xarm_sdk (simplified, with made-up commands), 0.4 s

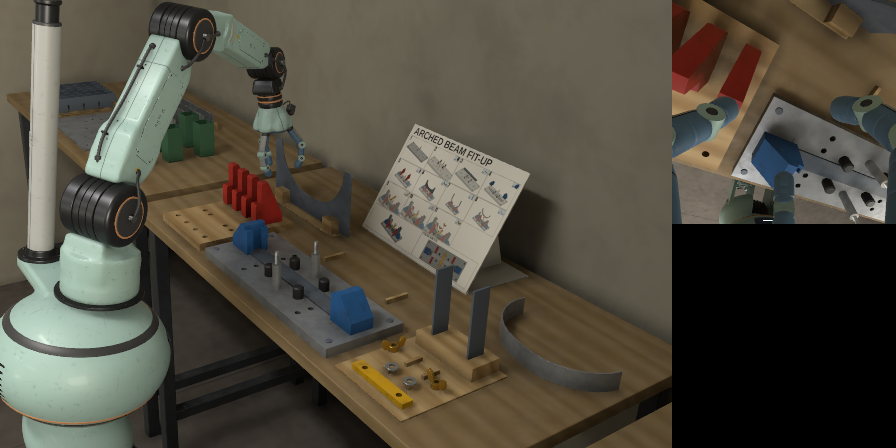R 501 244 1052, 10 -8 -99, -2 -100 8, 77, tips 0 -46 147, 40 23 147, -40 23 146. Base. Camera -458 -1351 1706, 53 75 -40, 82 -57 4
arm.set_servo_cartesian([501.1, 244.4, 1051.8, 175.4, -5.6, -0.9])
arm.set_gripper_position(459)
arm.move_thumb(0.0, -45.9, 146.7)
arm.move_index(40.3, 23.1, 146.5)
arm.move_middle(-40.4, 23.3, 146.2)
base.move(0.0, 0.0, 0.0)

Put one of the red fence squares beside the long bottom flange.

arm.set_servo_cartesian([496.5, 245.7, 1054.1, 175.3, -5.9, -0.8])
arm.set_gripper_position(456)
arm.move_thumb(0.0, -45.6, 146.7)
arm.move_index(40.1, 23.1, 146.5)
arm.move_middle(-40.5, 22.8, 146.2)
base.move(-3.0, 0.6, 0.0)
